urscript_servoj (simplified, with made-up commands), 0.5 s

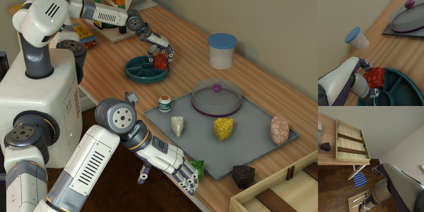R joints 93 73 -48 121 -94 102 -137, 437 -331 334, 0 0 -100, 100 0 0, 96, tips 15 -12 123, 21 106 124, 4 106 125, -13 107 122, -28 104 102. L joints 72 117 -93 100 96 -33 -1, 326 664 49, 0 0 -100, -96 -29 0, 51, tips 16 -12 124, 24 -78 125, 6 -79 125, -10 -42 56, -22 -41 51. Torso joints 674. Base. Camera 507 -1153 1156, -8 80 -59, 100 10 -1
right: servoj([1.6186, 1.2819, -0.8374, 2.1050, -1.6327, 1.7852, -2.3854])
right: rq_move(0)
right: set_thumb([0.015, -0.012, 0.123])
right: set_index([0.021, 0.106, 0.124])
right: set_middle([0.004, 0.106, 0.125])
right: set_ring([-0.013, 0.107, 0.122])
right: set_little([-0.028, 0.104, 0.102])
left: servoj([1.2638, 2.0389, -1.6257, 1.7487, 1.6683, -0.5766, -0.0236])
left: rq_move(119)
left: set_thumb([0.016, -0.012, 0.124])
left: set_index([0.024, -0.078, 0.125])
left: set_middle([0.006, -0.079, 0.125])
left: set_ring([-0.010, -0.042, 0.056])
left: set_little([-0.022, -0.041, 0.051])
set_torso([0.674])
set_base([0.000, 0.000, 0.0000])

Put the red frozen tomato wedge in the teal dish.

left: servoj([1.2630, 2.0391, -1.6257, 1.7487, 1.6685, -0.5752, -0.0239])
left: rq_move(87)
left: set_thumb([0.015, -0.004, 0.125])
left: set_index([0.024, -0.086, 0.125])
left: set_middle([0.006, -0.087, 0.125])
left: set_ring([-0.010, -0.042, 0.057])
left: set_little([-0.021, -0.041, 0.051])
set_base([0.000, 0.000, 0.0002])
